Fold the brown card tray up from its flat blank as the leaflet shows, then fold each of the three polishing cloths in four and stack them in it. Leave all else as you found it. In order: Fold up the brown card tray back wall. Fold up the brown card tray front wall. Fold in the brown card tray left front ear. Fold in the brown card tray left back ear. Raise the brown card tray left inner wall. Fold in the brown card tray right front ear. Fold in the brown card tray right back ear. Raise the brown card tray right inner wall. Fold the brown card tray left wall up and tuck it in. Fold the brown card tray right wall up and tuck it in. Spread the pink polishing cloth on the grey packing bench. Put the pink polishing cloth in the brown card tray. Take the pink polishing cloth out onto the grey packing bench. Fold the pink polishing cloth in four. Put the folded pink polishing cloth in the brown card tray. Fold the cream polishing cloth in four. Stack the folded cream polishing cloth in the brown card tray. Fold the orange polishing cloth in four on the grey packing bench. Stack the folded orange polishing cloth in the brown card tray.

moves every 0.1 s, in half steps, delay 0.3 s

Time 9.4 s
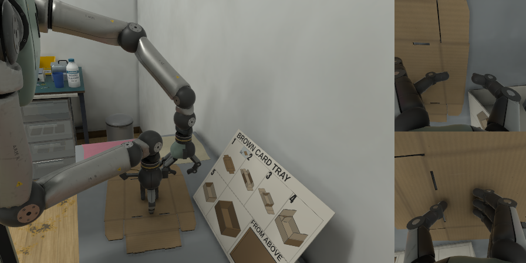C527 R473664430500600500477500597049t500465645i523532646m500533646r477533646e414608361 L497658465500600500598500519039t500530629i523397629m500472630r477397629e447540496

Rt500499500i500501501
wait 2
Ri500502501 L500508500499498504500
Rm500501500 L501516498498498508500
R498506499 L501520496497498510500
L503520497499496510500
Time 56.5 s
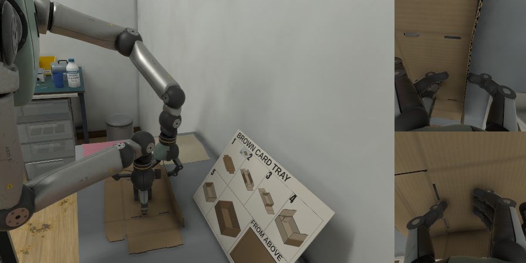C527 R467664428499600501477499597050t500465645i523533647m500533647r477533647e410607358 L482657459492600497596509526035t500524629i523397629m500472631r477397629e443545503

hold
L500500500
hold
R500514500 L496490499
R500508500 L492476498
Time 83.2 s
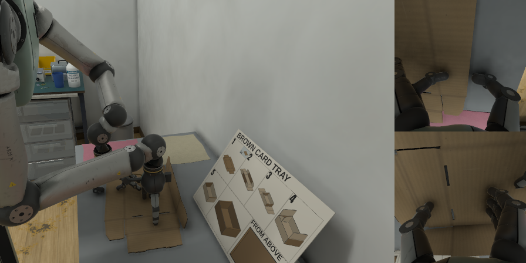C527 R475664425499600501474499596105t500437645i523560647m500560647r477560647e412608362 L434669447508600502402508480040t500530629i523397629m500472631r477397629e412579515

L506502502
L508502502
L508502502t500500501
Rm500500499 L506500502
Rt500504501 L506500502
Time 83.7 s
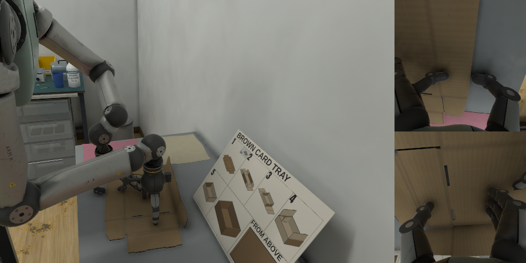C527 R475664425500600501474499596105t500438645i523560647m500561647r477560647e412608361 L435669447508600501402508480040t500530628i523397629m500472631r477397629e413578515

L506502502
Ri500503500
Rm500500501
Ri500503501
Lt500498501
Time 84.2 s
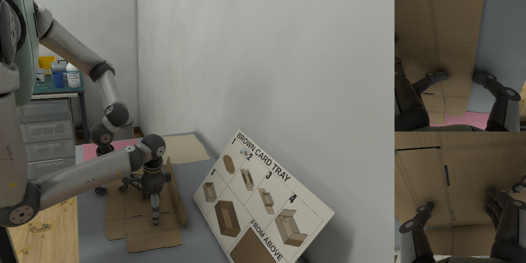C527 R475664425500600500474500596105t500438645i523560646m500561646r477561646e412608361 L436669447507600501402507480041t500531629i523397629m500472631r477397629e413578515

hold
L506502502
L510504503t500498500
L513504504
Rm500499500 L513504504t500497500
L513504504
Lt500494500
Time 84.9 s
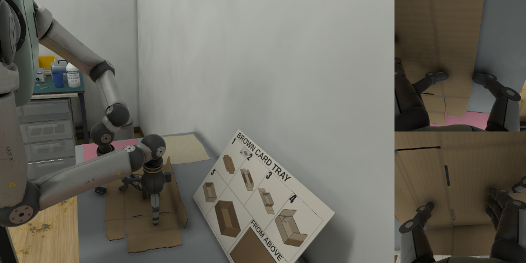C527 R475664425500600501474499596105t500438645i523561647m500561647r477560647e412608361 L436669447507600501402507480042t500532629i523397629m500472631r477397629e413578515

hold
L513502504t500493499
L513498504t500492499
L513496504t500491499
Ri500503500 L513492504t500490498
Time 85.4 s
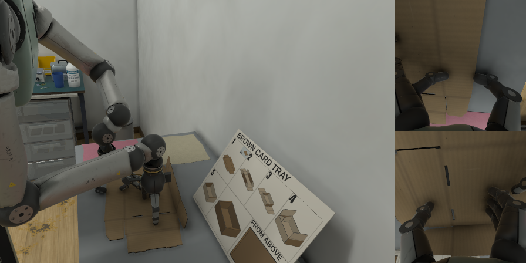C527 R475664425500600501474499596105t500438645i523561647m500561647r477560647e412608361 L437668447507600501402507480044t500533630i523397629m500472631r477397629e413578515

Rm500499500 L513488504
L516486502t500489496
L516484502t500489496
L516484502t500488495
L518484501
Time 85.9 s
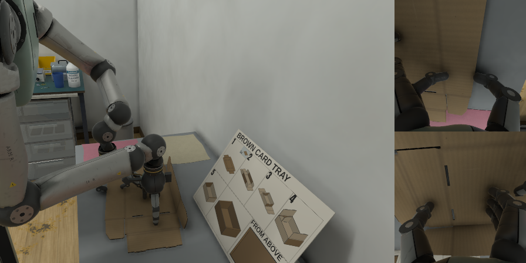C527 R476664425500600501475499597105t500438645i523561646m500561646r477560647e412608361 L437666448507600501402507480043t500533631i523397629m500472631r477397629e414577516

R495532496 L518484501t500487494
L518482501501500498500t500486493
L516484500
Lt500496498
Ri500502501 Lt500505502
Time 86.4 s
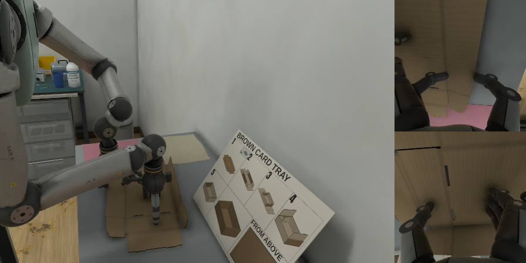C527 R476664425500600501475500597105t500438645i523561646m500561646r477561647e413608361 L439663449508600502402508480038t500528629i523397629m500472631r477397629e415576516

Rm500498501 Lt500508503
hold
hold
R491534495498494499500 Lt500502501
R489534495498492499500
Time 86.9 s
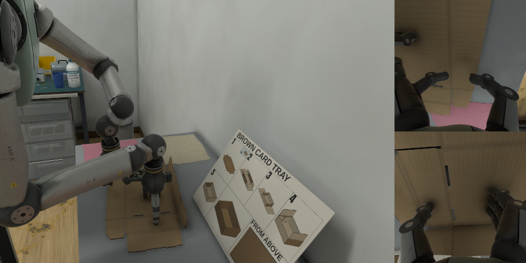C527 R476664425500600500475500597105t500438645i523561646m500561647r477561647e413608361 L440662449508600502402508480038t500528628i523397629m500472631r477397629e416575516

R487536494498490499500
R487534494498490499500i500501501
R485536494498488499500i500500501m500497501
R485536494t500504501
R485534494498490499500i500498501
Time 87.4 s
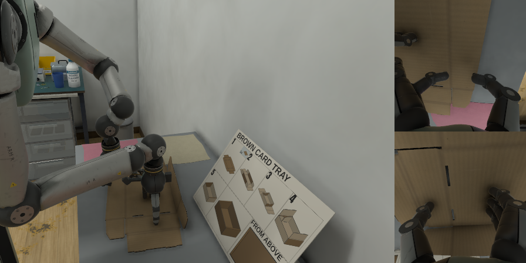C527 R476664425500600501473499596106t500438645i523563647m500561647r477561647e412608361 L440662449508600502402508480040t500529629i523397629m500472631r477397629e416575516

hold
Ri500497501
Ri500496501
hold
Ri500495501
Rt500506502 L497502497
R488536492i500494501 L491506493e505498497
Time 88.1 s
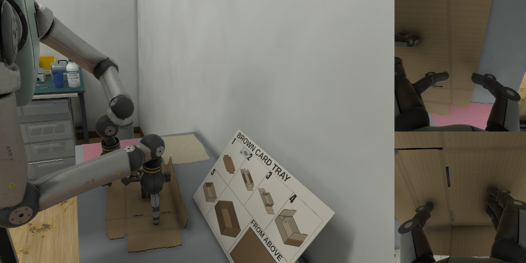C527 R475664425501600501472499596106t500437644i523563646m500561646r477560647e412608360 L440662449508600502402508480040t500530629i523397629m500472631r477397629e416575516

L486510492499498502500e510496494
Rt500507502i500493502 L482512491e510496494
L482516491501498502500e505500495
Rt500508502 L488522492
Ri500492502 L491524495
L495514496
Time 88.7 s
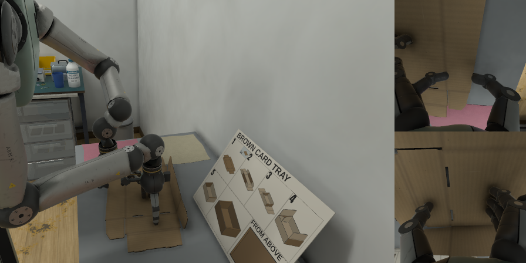C527 R475664425501600501472499596106t500436645i523563646m500560646r477560647e412608360 L437664447507600502402507479040t500530629i523397629m500472631r477397629e418575514

Rt500508502i500491502
Rt500509502r500501500
Ri500490502
hold
Ri500489502
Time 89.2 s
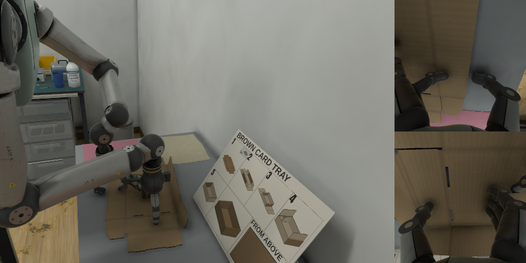C527 R475664425501600501472499596106t500436645i523563646m500560646r477561647e412608360 L435668446506600502402507479040t500529629i523397629m500472631r477397629e417576514

Rt500510502
Ri500488502 L501500498
hold
Ri500487501
Rt500511502r500500499
hold
Ri500488502 L502502499
Rr500500501 L502506499
Rt500512502 L504506501
Ri500488503r500500501 L504504501
L506504502
Rr500499500 L506502500
L506500502
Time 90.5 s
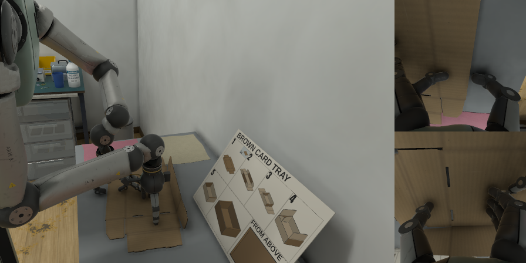C527 R475664425501600501471499596106t500437645i523561646m500561646r477561647e412608360 L436669446506600502402506479040t500529629i523397629m500472631r477397629e417576514

L506500502
Rt500512503 L506500502
Rr500499500 Lt500501501
Rt500513503 L506500500
Rt500513502m500496501 L506502500
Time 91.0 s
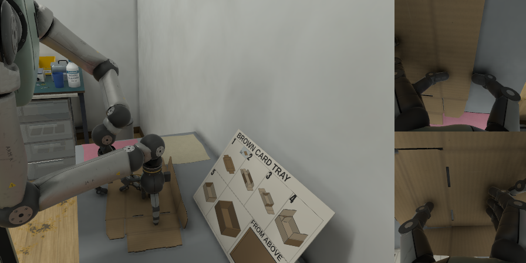C527 R475664425500600501471499596106t500437645i523561646m500561647r477561647e412608361 L437669446506600502402506479039t500530629i523397629m500472630r477397629e417576514

Ri500488503 L506502500t500499500
hold
Rt500513502 Lt500497500
Ri500487503
Lt500496500
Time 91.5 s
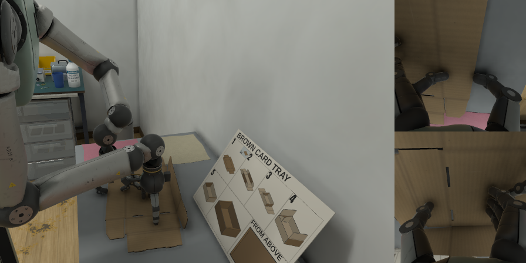C527 R475664425500600501471499596106t500437645i523561646m500561647r477560647e412608361 L438669446506600502402506479042t500532629i523397629m500472630r477397629e417576513

L510502503
Rt500514502 L515500504t500495500
L517500505
L516502502t500493499
Lt500491498
L513502504t500489498
Ri500486503
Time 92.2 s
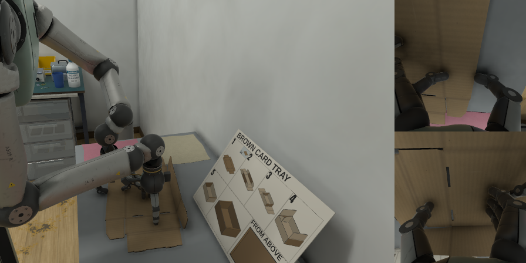C527 R475664425500600501471499596106t500438645i523561646m500561647r477560647e412608361 L439668447505600502402506479045t500535630i523397629m500472630r477397629e418576513

Rm500495501 L515502504t500487497
Lt500486496
Lt500485496
Lt500484495
Rt500514501
Lt500483494
L516500502t500482494
Ri500485503 L516496502
Rt500514502 L518490503t500481493
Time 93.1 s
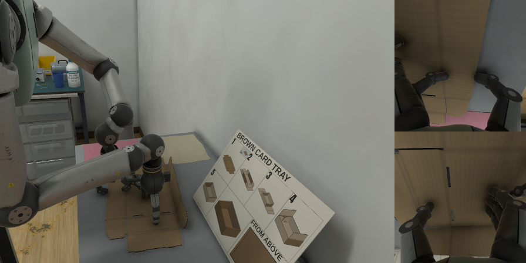C527 R475664425500600501471499596105t500438645i523561647m500560647r477560647e412608361 L438668447505600502402505479044t500534630i523397629m500472630r477397629e418576513

L520486503499498496500
L520484503t500481491
L520482501
R487538494 L522482502
Rt500515503m500497501 L522482502t500482490
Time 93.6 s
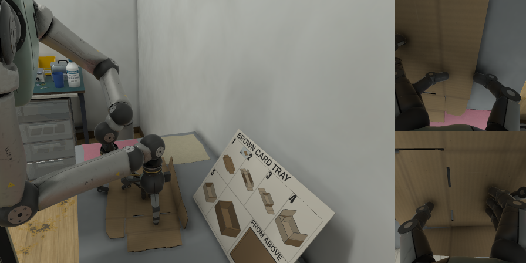C527 R475664425500600501471499596105t500437644i523561647m500560647r477560647e411608361 L438666447506600502402506479042t500532631i523397629m500472630r477397629e417575514

L524482503
L524482503t500482490
L524482503
Rm500498501 L524484503
L522492502t500485494
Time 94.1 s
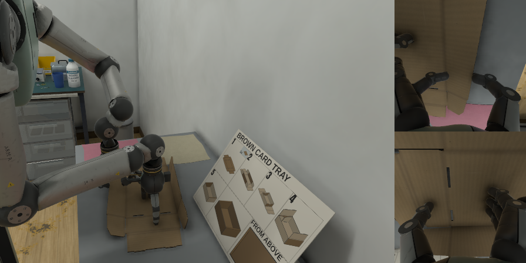C527 R475664425501600501471499596104t500437645i523560647m500559647r477560647e412608361 L439662447506600501402506479039t500529628i523397629m500472630r477397629e419573515

Rt500516502m500499500 Lt500488496
Lt500492499
Lt500495502
Lt500497504
Rm500499500 L515502500t500499505
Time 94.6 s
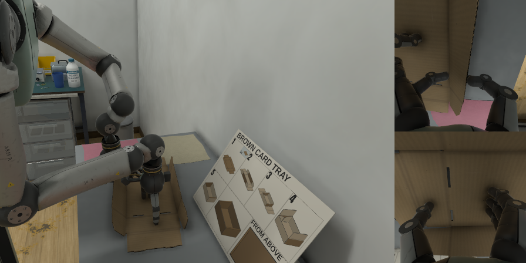C527 R475664425501600501471499596104t500437645i523560647m500559647r477560647e412608361 L441659448507600502402507479030t500520621i523397629m500472630r477397629e420572515

L516500500t500501506
Rm500500501 L520498501t500503507
Rm500500501 L520496501t500503507
Rm500501500 L520494501t500502506
Rt500515503 L520496501
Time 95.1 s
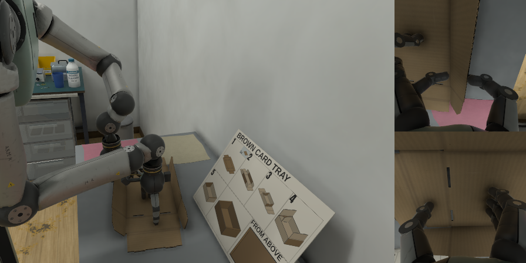C527 R475664425500600501471499596104t500437645i523561647m500560647r477560647e412608361 L442658448506600502402507479036t500526627i523397629m500472630r477397629e420572515

L520496501t500497501
L518494501
Ri500486502 L518494501t500493497
L520496503t500491496
L518498503
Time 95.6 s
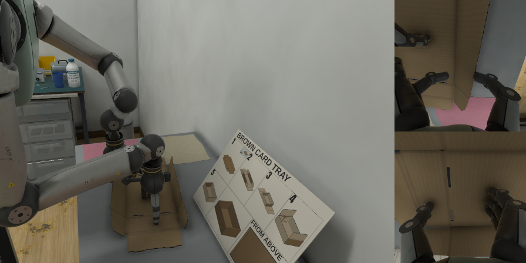C527 R475664425500600501471499596104t500438645i523561647m500560647r477560647e412608361 L444656448506600501402506479044t500534633i523397629m500472630r477397629e422570515

Rm500501500 L514500502t500490496
hold
Lt500493497
Rt500514502m500502500 Lt500501499
L489500501501502498500t500504500
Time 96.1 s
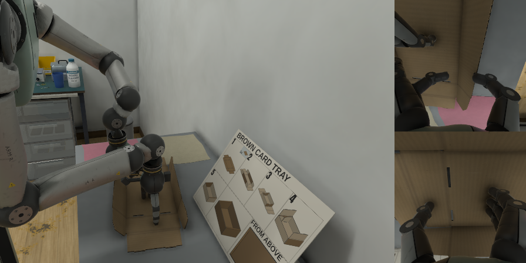C527 R475664425500600501471499596104t500438645i523561646m500560647r477560647e412608361 L447655449507600502403507478036t500526629i523397629m500472630r477397629e422569515

R488536492i500485503 L474500505504506495500e497494512
L460502508505508491500t500503501e492496514
L458502509503510488500e483502516
Rt500513502 L458512511504510487500e474510518
L461528514506512485500
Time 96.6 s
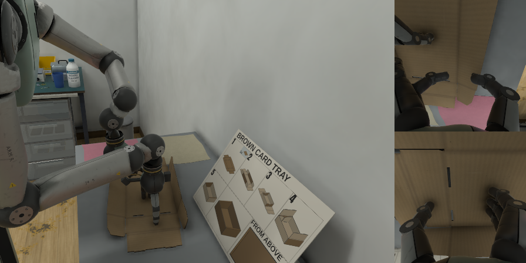C527 R475664425500600501471499596104t500438645i523561646m500560647r477560647e412608361 L442655450511599503402511482038t500529628i523397629m500472630r477397629e421569517

L471542515506510487500
Rt500512502m500502500 L487550511
L499542510501502498500
Ri500484503 L501524504
L502506501
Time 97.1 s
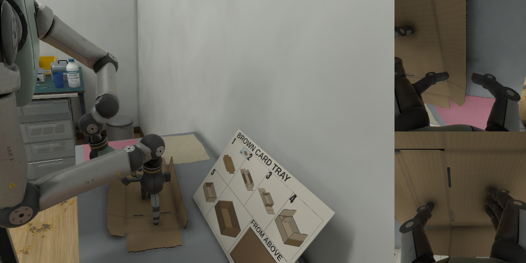C527 R475664425500600501471499596104t500438645i523561646m500560647r477560647e412608361 L434663453522597506403522491039t500529629i523397629m500472630r477397629e413573521

hold
Rt500511502
L504500499500504500500
Ri500483503 L515500504502512501500
L525500507502514501500
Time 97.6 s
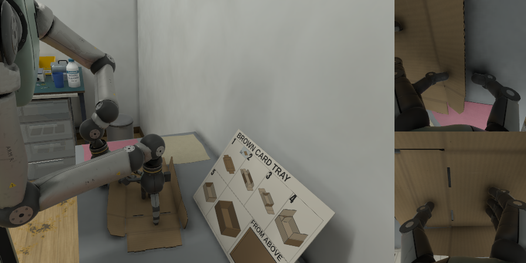C527 R475664425500600501471499596105t500438645i523561646m500561647r477560647e412608361 L434666454522597505403522492039t500529629i523397629m500472630r477397629e411573522

L526500505
L522498504
Rt500511501m500499500 L518496503e511490499
L514490502
L512482501
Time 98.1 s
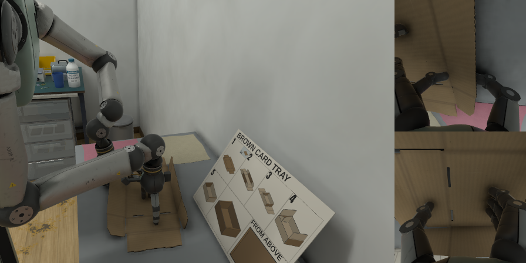C527 R475664425500600501471499596106t500437645i523561646m500562647r477560647e412608361 L440666456522597505402522499039t500530629i523397629m500472630r477397629e413571523

L512476503
L515476504
L518476503
Rm500499500 L520478503t500498498
Rt500512502 L522480504
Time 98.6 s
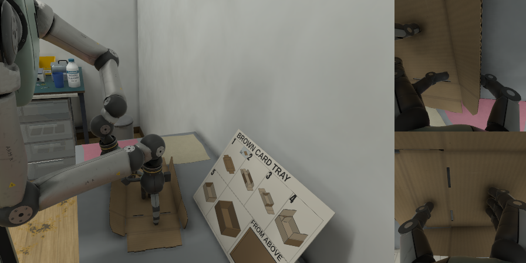C527 R475664425500600501471499596106t500437644i523560646m500561647r477560647e411608361 L443662456522597504403522499041t500531630i523397629m500472630r477397629e415568524

L526482505t500496497
L528484506t500495497
Rt500512503 L529488506t500494497
L531492507
L531496507t500493497
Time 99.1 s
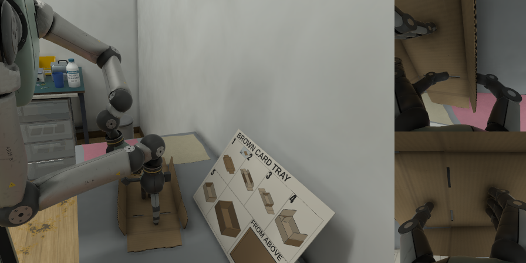C527 R475664425500600501471499596106t500437644i523560646m500561646r477560647e411608361 L449658458522597504403522499043t500533630i523397629m500472630r477397629e418566524

L531498507
L532502505t500493497
L528506504t500493497e512492495
Ri500484503 L524508504t500493498
L520508503
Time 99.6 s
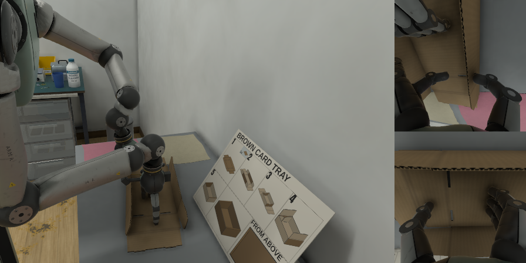C527 R475664425500600501471499596106t500437645i523560647m500560646r477560647e412608361 L456658459522597504402522499040t500530628i523397629m500472630r477397629e419564523

Ri500485503 L514506502t500496500
L510506501
Lt500498501
Lt500499501
hold
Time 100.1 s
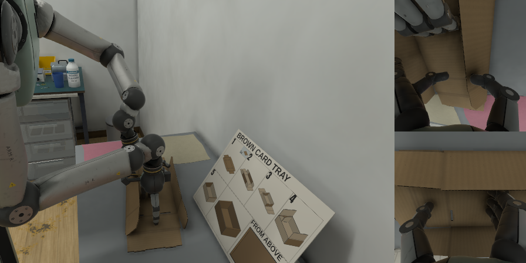C527 R475664425500600501471499596106t500437645i523560647m500560646r477560647e412608361 L460659460522597504402522499037t500527627i523397629m500472630r477397629e421563523

Lt500500501
Rt500513502i500486503 Lt500500502
Lt500501502
L498500499
L488496497t500501502
L477492494t500502502
Rt500512502 L469492493t500502502
L465494492t500502502
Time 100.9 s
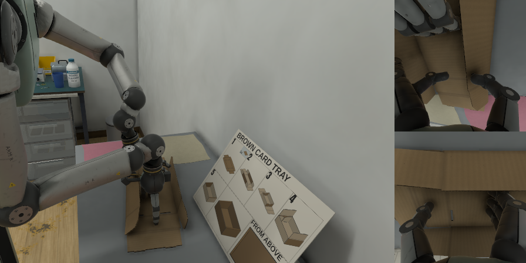C527 R475664425500600501471499596105t500437645i523560647m500560646r477560647e412608361 L460658460522597504402522499037t500528628i523397629m500472630r477397629e421563523

L463498492
Ri500486503 L463498490
L467498491
L471492492
L472478494t500500499e511486497
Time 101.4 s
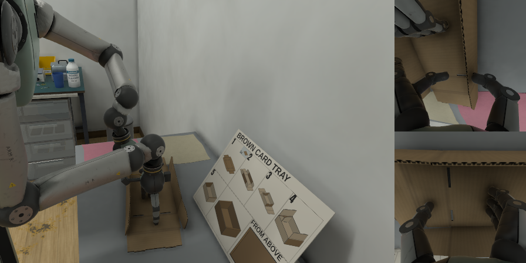C527 R475664425500600501471499596105t500437645i523560647m500560646r477560647e412608361 L450656458522597504403522499040t500530630i523397629m500472630r477397629e418565524

L479472494e522476496
L490482497502500501500
Lt500500499
hold
Rt500511502
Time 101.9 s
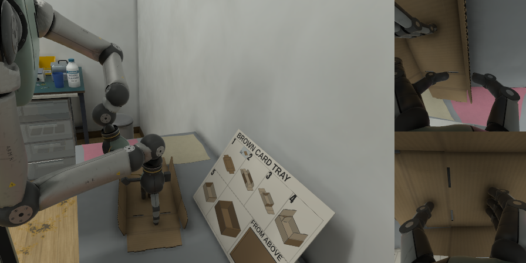C527 R475664425500600501471499596105t500437645i523560647m500560646r477560647e412608361 L444652457522597505403523499040t500530630i523397629m500472630r477397629e420562523

L501498502t500503499m500497500
L500494508499502496500t500506503m500493503
L501492513498504493500t500509508m500490508
L500490516498504491500t500511512m500489512
Rt500511501 L500490516498504491500t500511513m500490513
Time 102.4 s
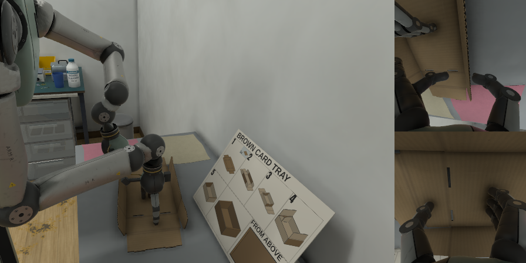C527 R475664425500600501471499596105t500438645i523560647m500560646r477560647e412608361 L444651458524597504403524500047t500533630i523397629m500468632r477397629e420562525

L500492516498502491500t500511509m500489509
Ri500487503 L500492516498502493500t500511505m500489504
Rt500511502 L500490516498504493500t500511502m500489502
L500490515498504491500t500511500m500489500
L500490515498504491500t500512500m500488500
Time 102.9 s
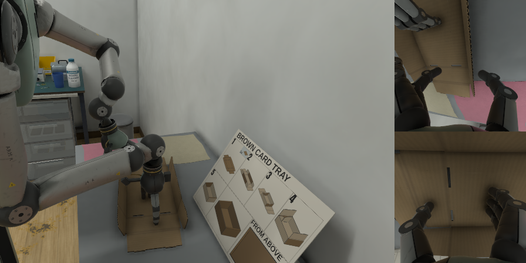C527 R475664425500600501471499596105t500437645i523560647m500560646r477560647e411608361 L444649462531595502405531502078t500548645i523397629m500452646r477397629e412560532

L500490515498504491500t500509500
L502490517498502491500t500506500
L502490517498502493500
L502490517498504493500
L500490515498504491500
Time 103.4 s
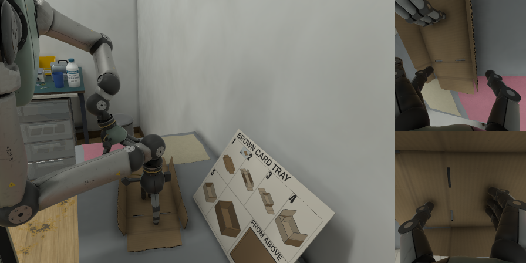C527 R475664425500600501471499596105t500437645i523560647m500560646r477560647e411608361 L445646467538593500408538505107t500563645i523397629m500438647r477397629e403557540

Rt500511503 L500490515498502491500
L500490515498502491500
L502490515498504491500e464480519
L502488515498504491500
Rt500512502 L502488515498504491500
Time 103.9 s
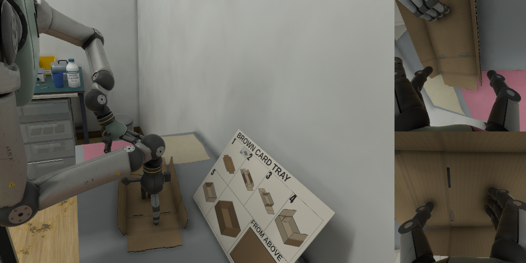C527 R475664425500600501471499596106t500437645i523560647m500560646r477560647e411608361 L445644472545589497411545507109t500565645i523397629m500437647r477397629e392553546

Ri500488503 L501496513500502494500
L500506506
L502514501
L504518499
L503520497
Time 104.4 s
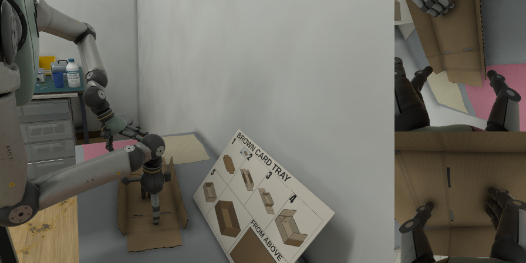C527 R475664425500600501471499596105t500437645i523560647m500560646r477560647e412608361 L445643475549587495414550508109t500565645i523397629m500437647r477397629e385550549

L503518497
L502518499
Rt500511502i500488502 L502518499
L501518498
L501520498
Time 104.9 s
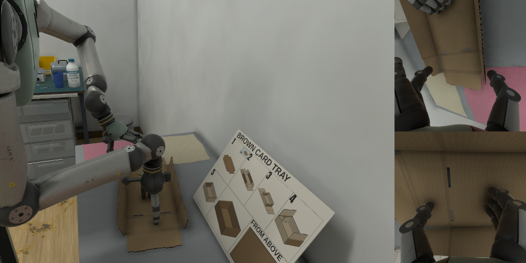C527 R475664425500600501471499596105t500437645i523560647m500560646r477560647e412608361 L446648475549587496414550508109t500565645i523397629m500437647r477397629e385553548

Ri500489503 L502518499e507506496
L502518499e507506496
L508512502e507502498
L519500507
L530490512
